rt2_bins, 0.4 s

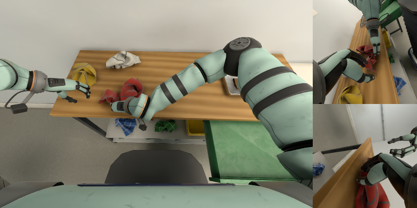R 374 156 866, 50 12 -86, -1 99 13, 24, tips 13 20 105, 18 57 106, 4 57 106. L 361 285 963, 2 -3 -100, -48 88 -4, 34, tips 13 -16 105, 18 -63 106, 3 -63 106. Base. Head 0 55. Camera 124 2 1357, 47 0 -88, 0 -100 0

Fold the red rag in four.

0 128 128 128 128 128 128 234 128 136 126 128 123 126 128 124 126 128 128 128 128 128 128 147 128 128 128 128 128 128 128 128 128 128 128 128 128 128
